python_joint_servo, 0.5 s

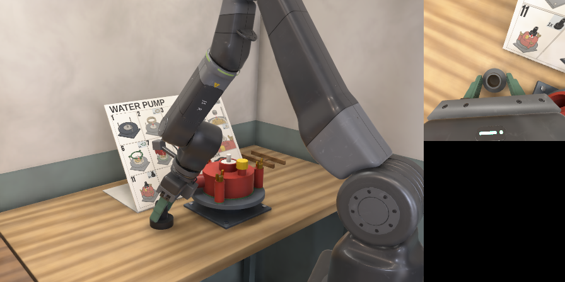R joints 10 43 99 37 13 128, 559 -111 36, 47 6 -88, 12 -99 0, 54. Torso joints 441. Base. Camera 36 652 484, 43 -86 -28, -89 -46 1
arm.servo_j([0.178, 0.746, 1.728, 0.649, 0.233, 2.240])
arm.gripper.move(0.054)
torso.move(0.441)
base.move(0.000, 0.000, 0.000)

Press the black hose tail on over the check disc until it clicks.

arm.servo_j([0.184, 0.753, 1.722, 0.666, 0.239, 2.211])
arm.gripper.move(0.014)
